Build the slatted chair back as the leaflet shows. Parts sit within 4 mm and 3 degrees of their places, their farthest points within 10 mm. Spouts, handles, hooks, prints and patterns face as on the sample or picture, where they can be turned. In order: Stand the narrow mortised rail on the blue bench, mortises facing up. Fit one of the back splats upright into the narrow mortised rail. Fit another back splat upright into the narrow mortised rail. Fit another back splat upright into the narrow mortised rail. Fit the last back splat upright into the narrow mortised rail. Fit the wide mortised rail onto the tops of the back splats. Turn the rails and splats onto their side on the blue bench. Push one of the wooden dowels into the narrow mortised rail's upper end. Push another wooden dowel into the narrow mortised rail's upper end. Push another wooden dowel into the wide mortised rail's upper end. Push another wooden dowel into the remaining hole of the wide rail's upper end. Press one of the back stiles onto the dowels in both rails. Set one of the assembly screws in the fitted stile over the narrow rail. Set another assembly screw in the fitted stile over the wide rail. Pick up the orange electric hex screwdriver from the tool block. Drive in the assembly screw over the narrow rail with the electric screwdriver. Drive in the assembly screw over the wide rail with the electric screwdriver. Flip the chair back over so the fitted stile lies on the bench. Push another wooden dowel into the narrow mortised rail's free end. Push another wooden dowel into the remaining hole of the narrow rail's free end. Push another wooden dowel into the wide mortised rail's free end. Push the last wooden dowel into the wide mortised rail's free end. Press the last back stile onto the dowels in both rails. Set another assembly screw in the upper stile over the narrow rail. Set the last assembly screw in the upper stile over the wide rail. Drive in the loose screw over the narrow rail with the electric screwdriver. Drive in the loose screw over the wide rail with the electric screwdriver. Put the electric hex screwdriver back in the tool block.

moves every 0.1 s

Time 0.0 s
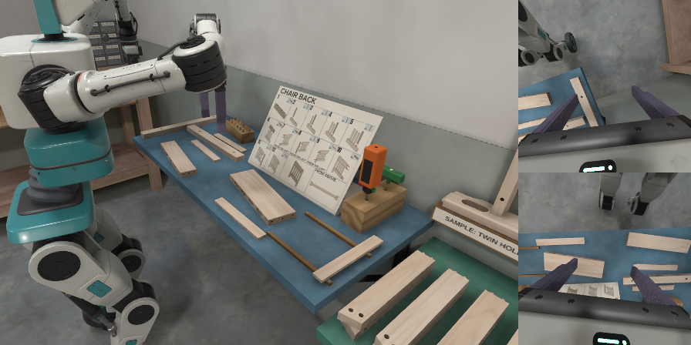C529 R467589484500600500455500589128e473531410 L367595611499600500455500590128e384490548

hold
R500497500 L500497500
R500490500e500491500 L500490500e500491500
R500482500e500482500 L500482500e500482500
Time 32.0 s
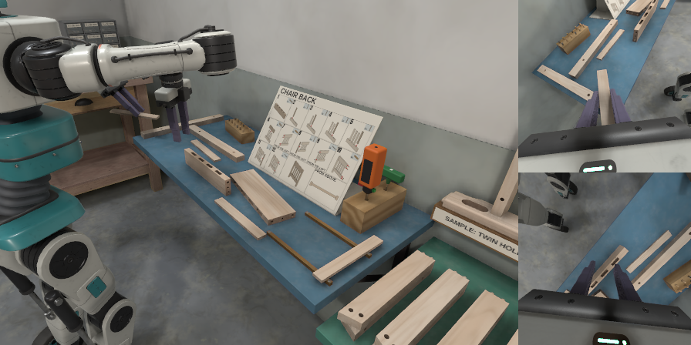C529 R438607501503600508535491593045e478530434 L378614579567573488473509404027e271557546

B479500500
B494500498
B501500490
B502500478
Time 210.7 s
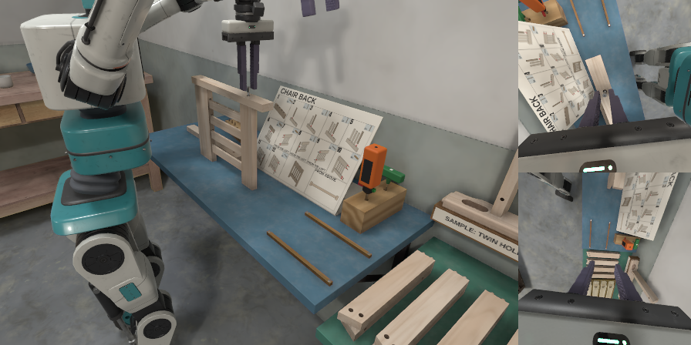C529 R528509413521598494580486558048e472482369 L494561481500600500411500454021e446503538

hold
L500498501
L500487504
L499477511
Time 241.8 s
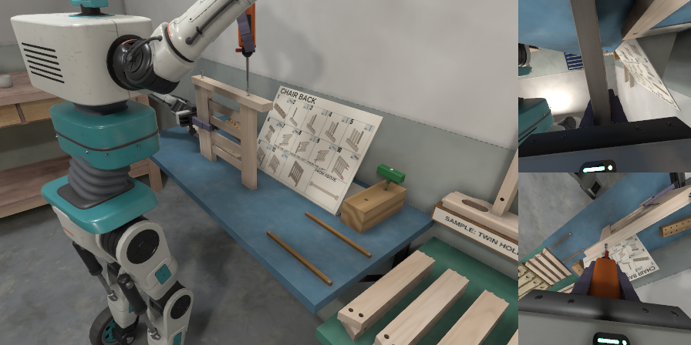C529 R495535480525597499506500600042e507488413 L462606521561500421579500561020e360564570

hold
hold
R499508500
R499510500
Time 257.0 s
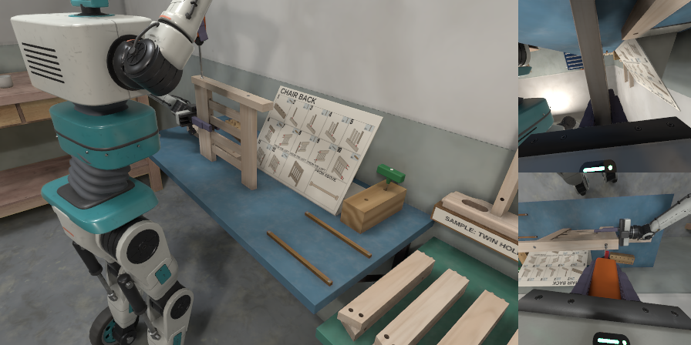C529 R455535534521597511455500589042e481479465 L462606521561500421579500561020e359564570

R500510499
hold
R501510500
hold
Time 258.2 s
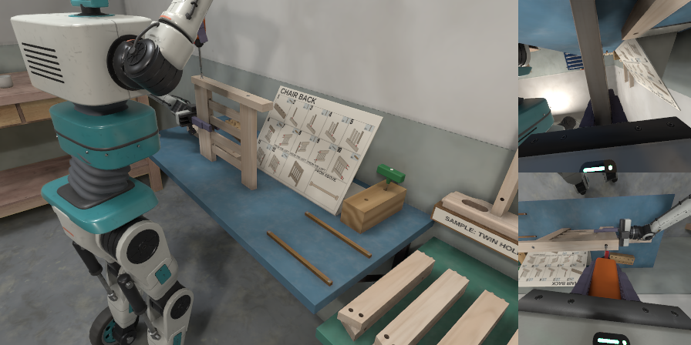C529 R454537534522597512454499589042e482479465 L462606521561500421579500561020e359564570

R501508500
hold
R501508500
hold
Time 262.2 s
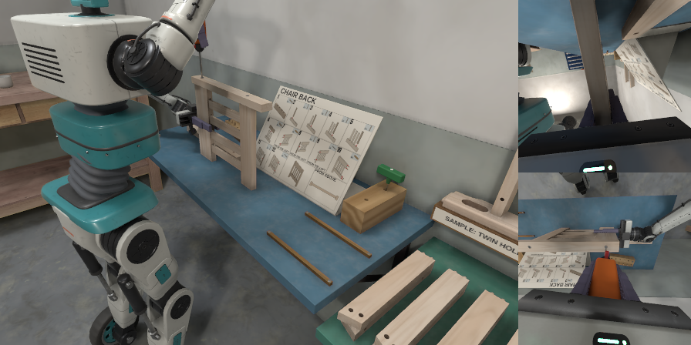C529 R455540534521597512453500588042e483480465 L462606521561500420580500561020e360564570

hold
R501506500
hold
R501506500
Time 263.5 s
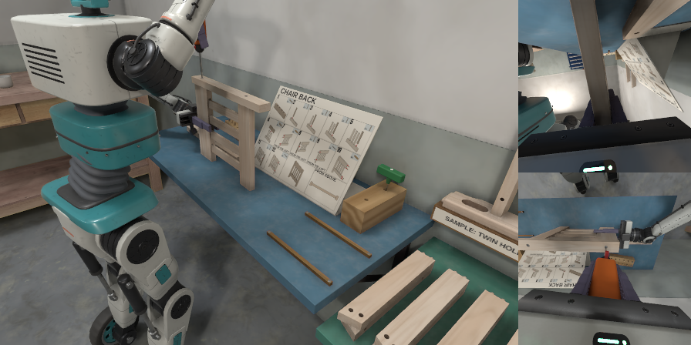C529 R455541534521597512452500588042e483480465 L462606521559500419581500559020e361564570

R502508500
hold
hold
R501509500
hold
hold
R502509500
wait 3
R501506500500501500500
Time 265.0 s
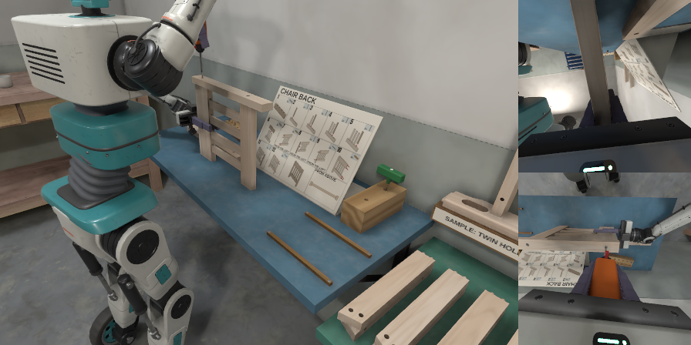C529 R455541535521597513449499586042e484480464 L462606521561500421579501561020e359564570

R500497500
R500494500
R500491500
hold
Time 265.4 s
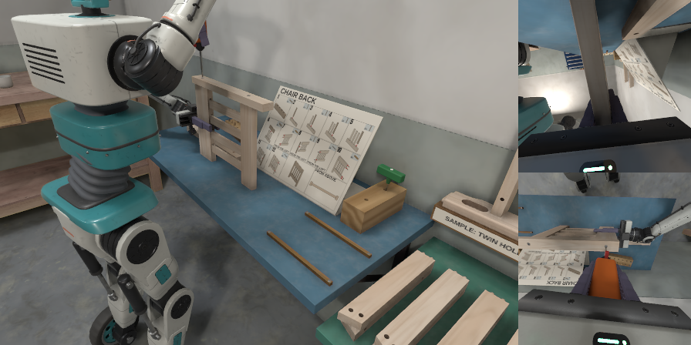C529 R455539535521597513449499586042e484480464 L462606521561500421579501561020e359564570

hold
hold
hold
hold
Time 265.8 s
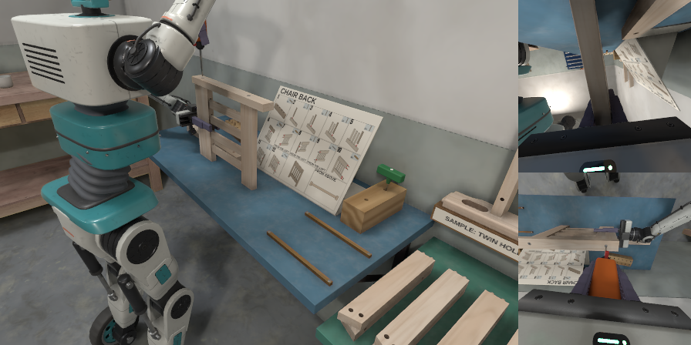C529 R455538535521597513449499586042e483480464 L462606521561499421579500561020e359564570

hold
R499500500
hold
hold
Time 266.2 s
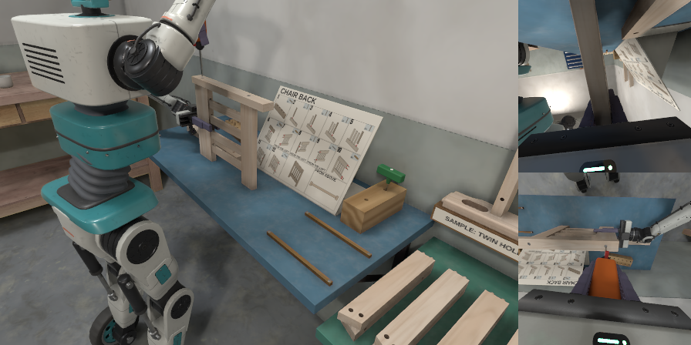C529 R455539535521597513449499586042e483480464 L462606521561499421579500561020e359564570

hold
hold
hold
hold
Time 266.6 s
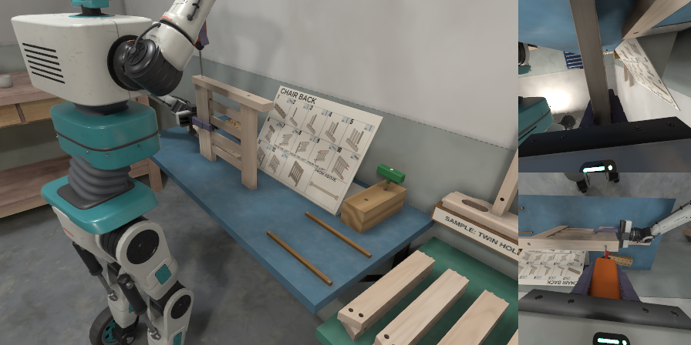C529 R455539535521597513449499586042e483480464 L462606521561498421579500561020e359564570

hold
hold
hold
hold
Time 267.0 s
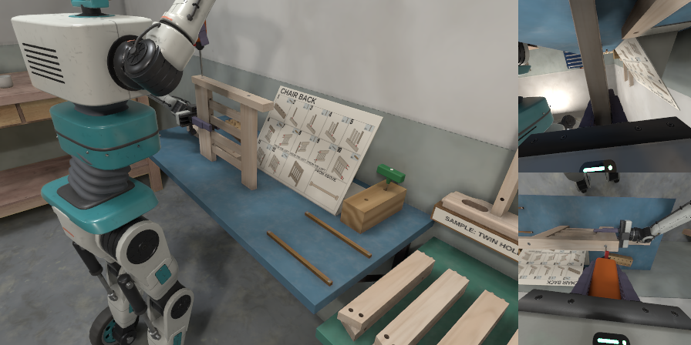C529 R455539535521597513449499586042e483480464 L462606521561498421579500561020e359564570

hold
hold
hold
hold
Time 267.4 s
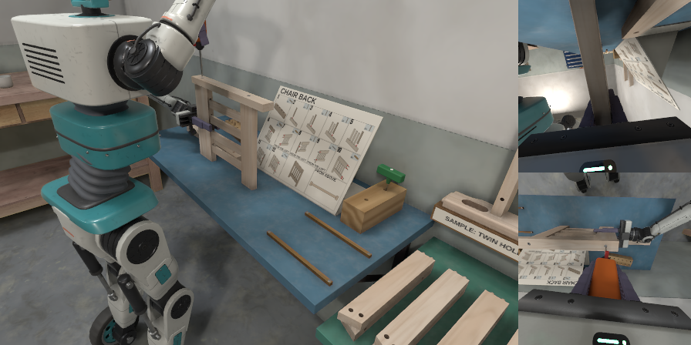C529 R455539535521597513449499586042e483480464 L462606521561498421579500561020e359564570

hold
hold
hold
hold
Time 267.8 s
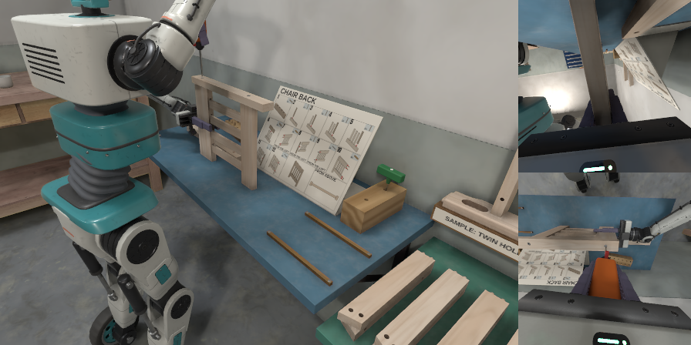C529 R455539535521597513449499586042e483480464 L462606521561498421579500561020e359565570

hold
hold
hold
hold
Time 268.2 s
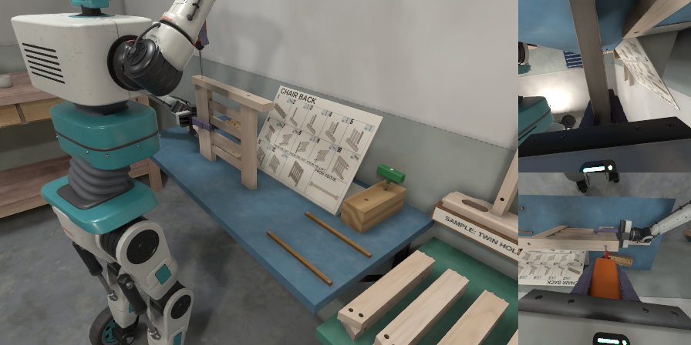C529 R455539535521597513449499586042e483480464 L462606521561498421579500561020e359565570

hold
hold
hold
hold
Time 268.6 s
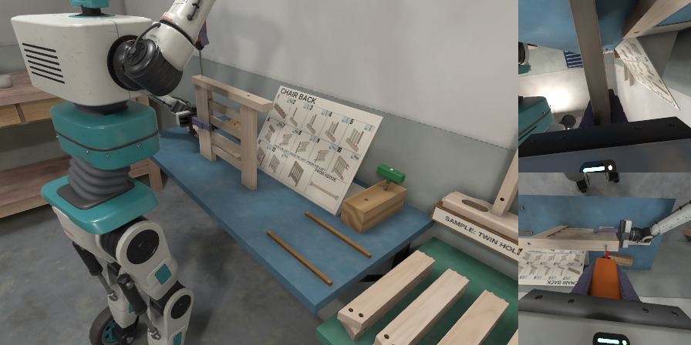C529 R455539535521597513449499586042e483480464 L462606521561498421579500561020e359565570

hold
hold
hold
hold
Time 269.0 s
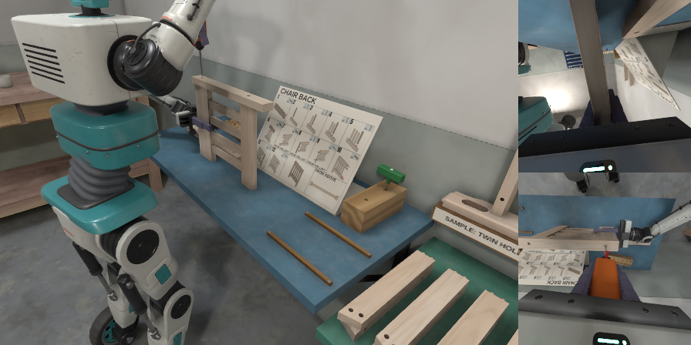C529 R455539535521597513449499586042e483480464 L462606521561498421579500561020e359565570

hold
hold
hold
hold
hold
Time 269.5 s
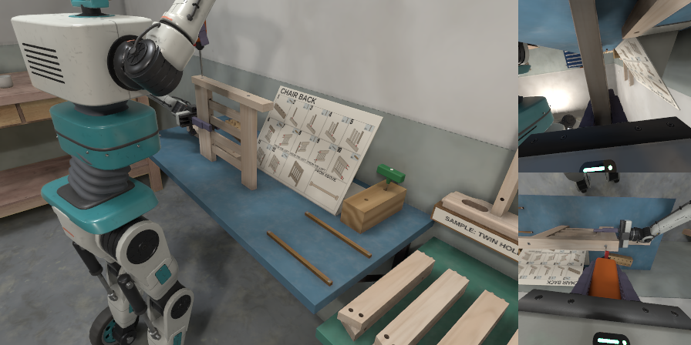C529 R455539535521597513449499586042e483480464 L462606521561498421579500561020e359565570

hold
hold
hold
R505488498501499500500
R513479495502498499500 L501500501
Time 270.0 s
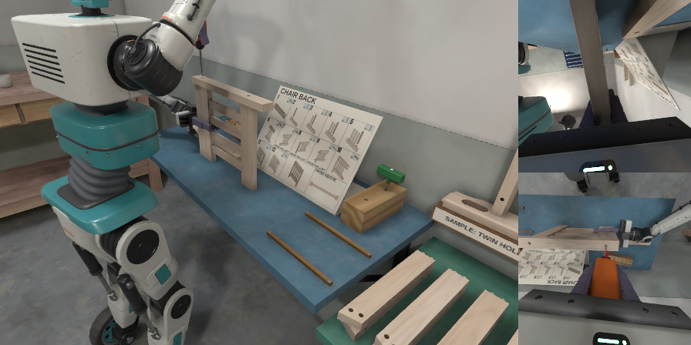C529 R455538535521597513449499586042e484480463 L462606521561498421579500561020e359565570

R526482491505497497500 L501494500
R538491487507496496500e524498467 L501486500
R544494484507496496500 L501478500501500501500
R545493483507496495500 L500475499
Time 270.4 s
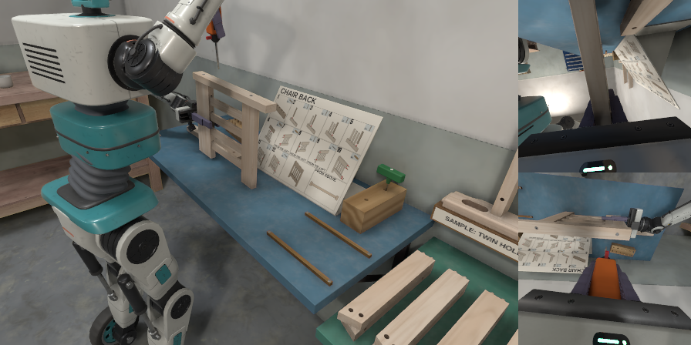C529 R471532529524594524444494582042e494479450 L463603521562503422578501562020e358560572

R545493484508496494500 L499473498496501496500
R543494484508496495500 L499475499495501495500
R539495486507496496500e519513464 L500483499
R533495488505497496500 L500492499497500498500
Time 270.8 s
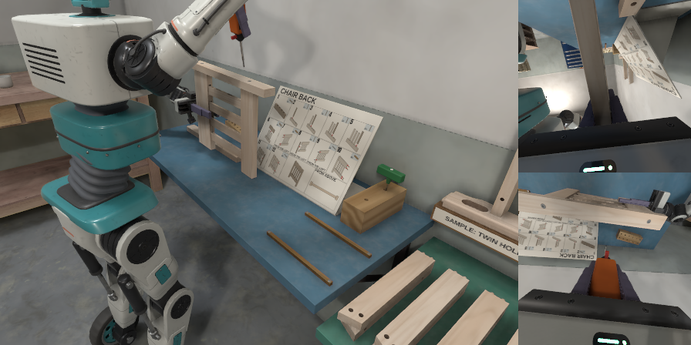C529 R490530523529588537438488577042e505485433 L463594521561500421579500561020e356557573

R525495491504498496500
R517496493503499497500
R508498496
hold
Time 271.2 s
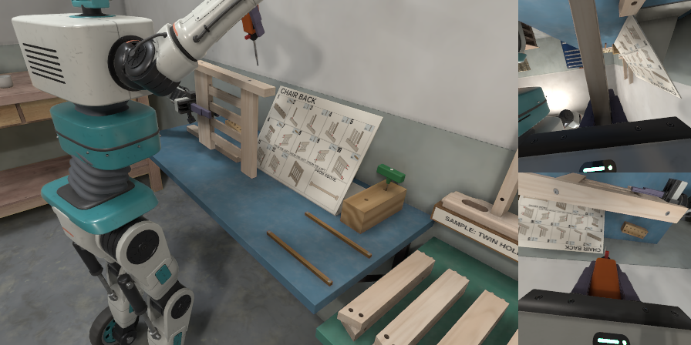C529 R498529520531585542436487575042e508489426 L463594521561500421579500561020e356557573

hold
hold
hold
hold
L499497498
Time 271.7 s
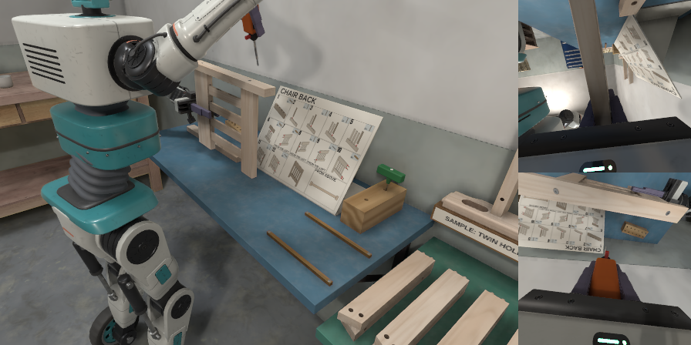C529 R498529520532585541436487576042e508489426 L463594521561500421579500561020e356557573

R499498499
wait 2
L500497499
hold
L500496499501500494500
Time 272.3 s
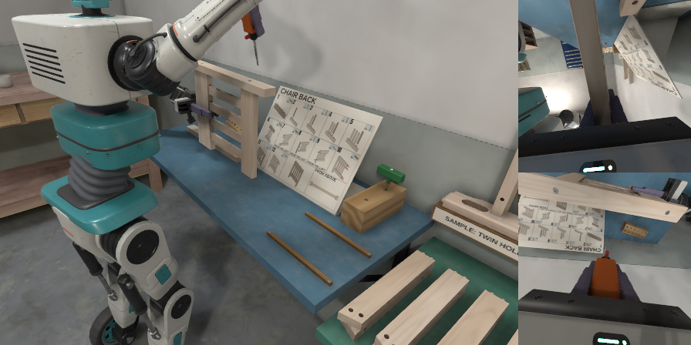C529 R498528520532585541436487576042e508489426 L463594521561500421579499561020e356557573

L499496499506500487500
L499497499513500478500e498510497
L500497500518499471500
L500497500522498466500
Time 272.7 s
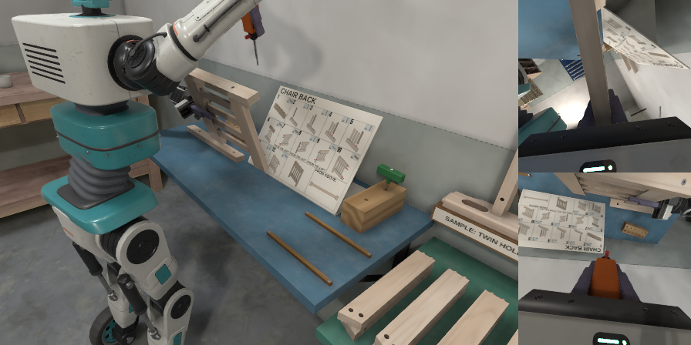C529 R498528520532585541436487576042e508489426 L463594521561500421571456555020e355560572

L499497500525499462500
L499497499527499460500e495516494
L500497499527499459500
L500497500527498459500
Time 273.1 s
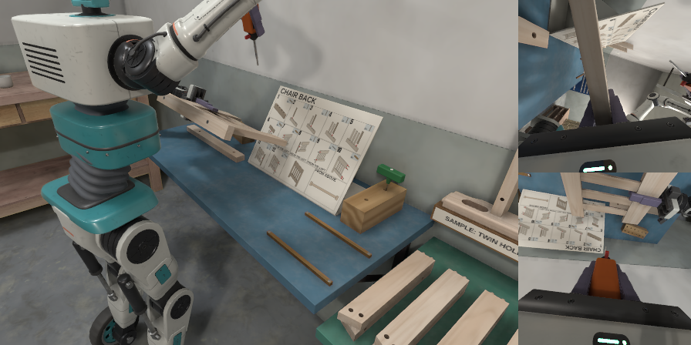C529 R498528520532585541436487576042e508488426 L462594521561501421527406520020e352565570

L500497500527499458500
L500496500528499458500e497518492
L500496499527499458500e497516492
L500496499527499458500
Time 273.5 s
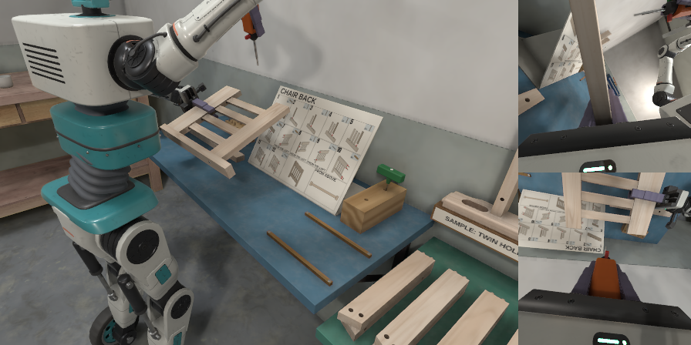C529 R498528520531586541436487576042e508489426 L463594521562500421472406478020e349572567

L499496499527499459500
L500496499527499460500
L500496499525500462500
L500496499521500466500
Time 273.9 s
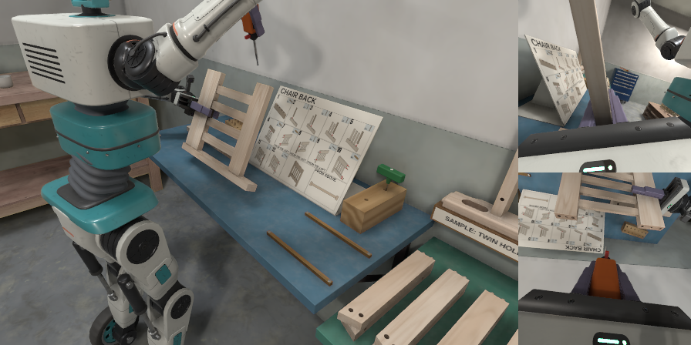C529 R498528520531585541436487576042e508489426 L463594521561500421426464443020e348578564

L500497500517500472500e501511493
L499497499512500479500
L499496500508500485500
L500499499505500490500
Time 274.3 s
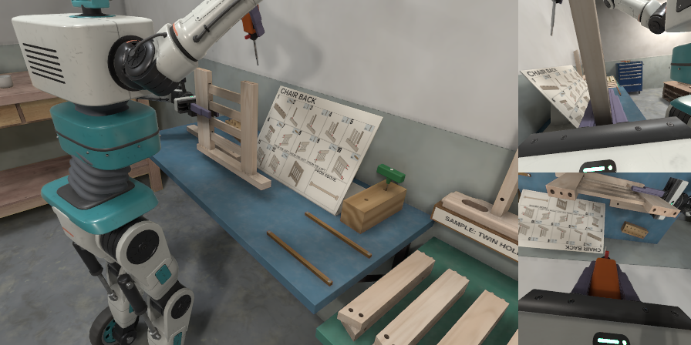C529 R498528520532585541436487576042e508489426 L462594521562500421421498438020e348581562

L500505499503500496500
L500507499501500500500
L500506499501501501500
L500502499499501499500
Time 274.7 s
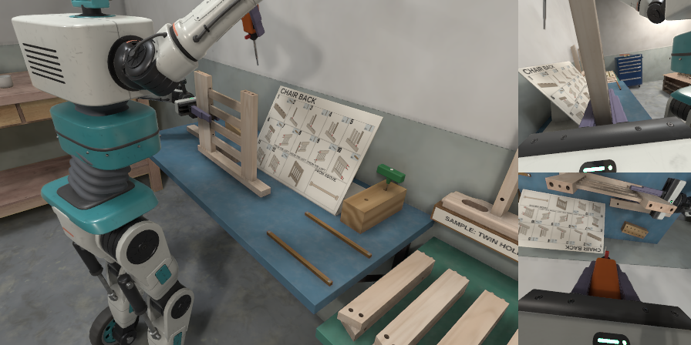C529 R498528520532585541436487576042e508489426 L463598520561506421421500439020e348580562

L500499499497500497500
L500497500496499497500
hold
L499497499
hold
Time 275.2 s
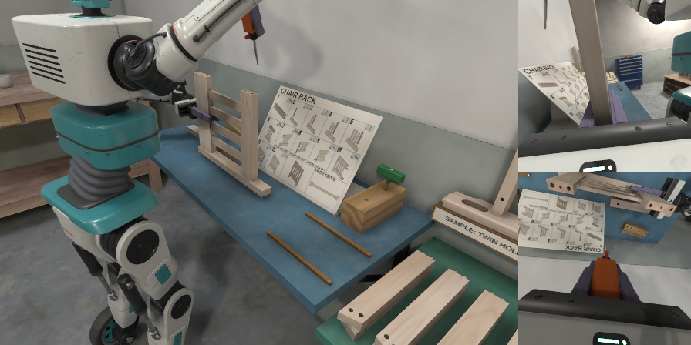C529 R498528520532585541436487576042e508489426 L463598520561504421421500439020e348581561

L499499500
L500502501
L500505501497500498500
L500505500
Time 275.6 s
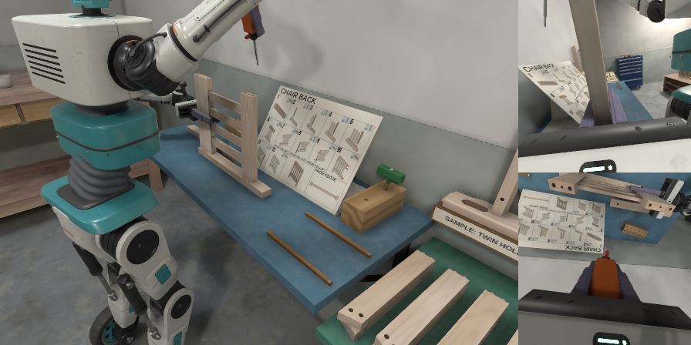C529 R498528520532585541436487576042e508489426 L463600521561504421421500439020e349582561

L499503500
hold
L499500500499500499530
hold
hold
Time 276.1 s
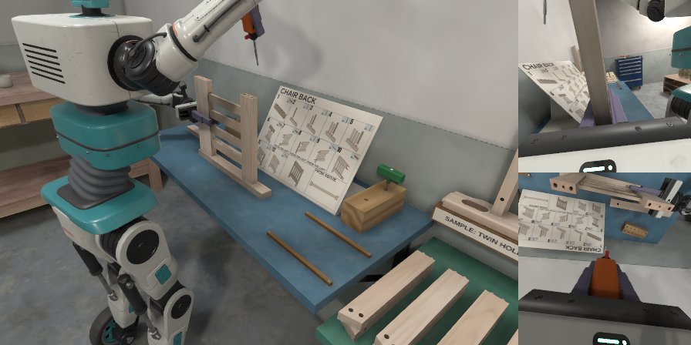C529 R498528520532585541436487576042e508489426 L463601521561503421421500439020e349583560

hold
L500501500
R499499500
hold
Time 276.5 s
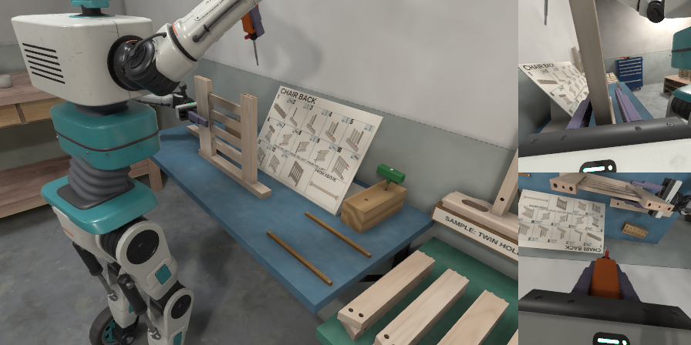C529 R498528520532585541436487576042e508489426 L463601521561502421421500439050e350583560

hold
hold
hold
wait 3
L491500512
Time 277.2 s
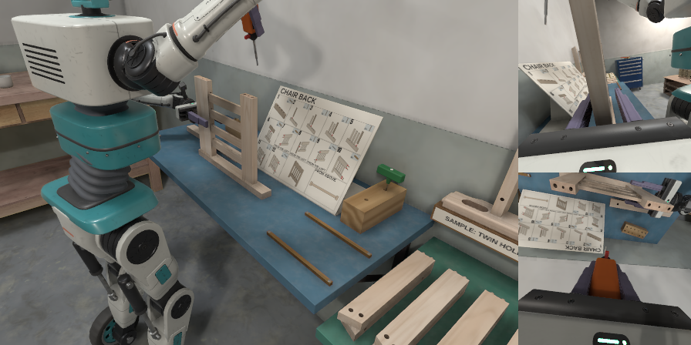C529 R498528520532585541436487576042e508489426 L462602521561502421421500439050e350583560

L481500525
L473499535e483488507
L470498539
L469498541501499500500
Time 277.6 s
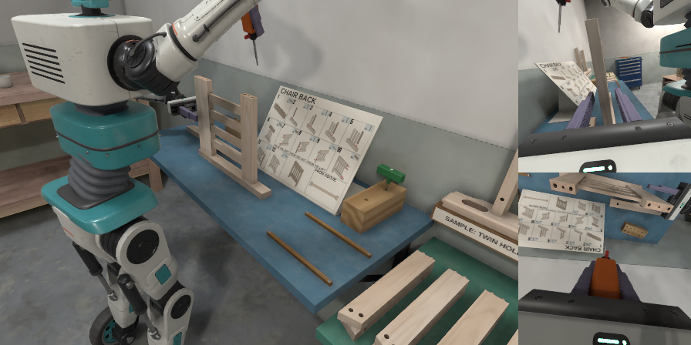C529 R498528520532585541436487576042e508489426 L452601535561502421421500439050e343579562

L469498541502498501500
L469497542504495503500
L471495544506491504500
L472495544508489506500
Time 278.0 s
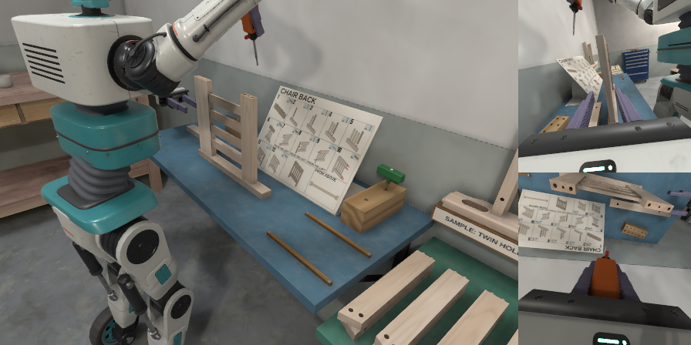C529 R498528520532585541436487576042e508489426 L437600556569511429428501430050e332573564

L473495543508489506500
L475495540508489506500
L478496536507490505500e478479500
L483497527505493504500
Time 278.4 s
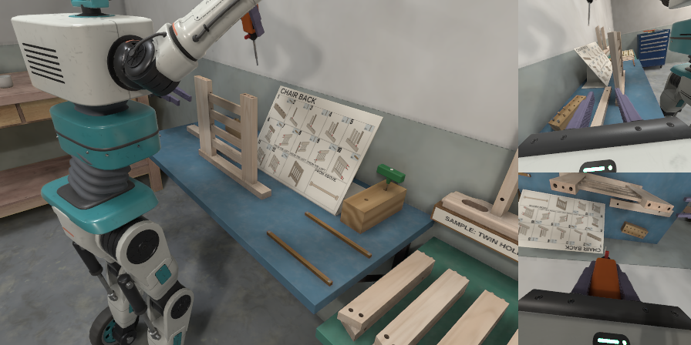C529 R498528520532585541436487576042e508489426 L426598573578525442440504420050e320563564

L488498519504495503500
L494499510
L498499503
hold
hold
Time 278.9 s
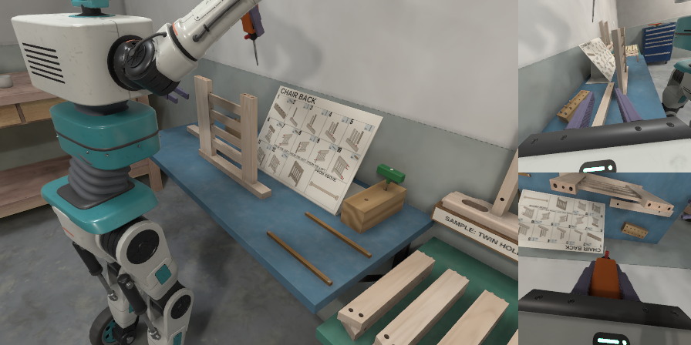C529 R498528520532585541436487576042e508489426 L424597577579528445442505419050e317561564

B500500496
B500500486
B500500473
R501499498 L501500499 B500500459
